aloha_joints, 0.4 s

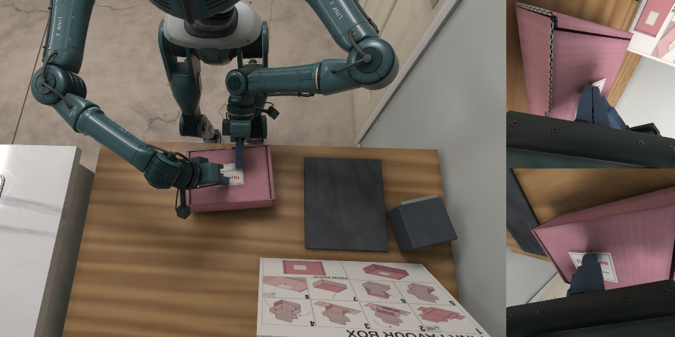R joints 72 11 -84 70 -81 67 48, 481 79 92, -17 50 -85, 3 -86 -51, 0. L joints 88 34 -124 130 -164 82 32, 430 116 93, 75 -2 -66, 66 8 75, 0. Torso joints 469. Base. Camera 724 187 920, -32 -4 -95, -5 100 -3
[1.541, 0.585, -2.170, 2.276, -2.862, 1.425, 0.554, 0.00, 1.263, 0.199, -1.466, 1.228, -1.413, 1.165, 0.841, 0.00, 0.469, 0.000, 0.000, 0.000]

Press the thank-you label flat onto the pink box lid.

[1.541, 0.585, -2.170, 2.275, -2.862, 1.423, 0.554, 0.12, 1.259, 0.194, -1.470, 1.218, -1.414, 1.165, 0.838, 0.03, 0.469, 0.000, 0.000, 0.000]
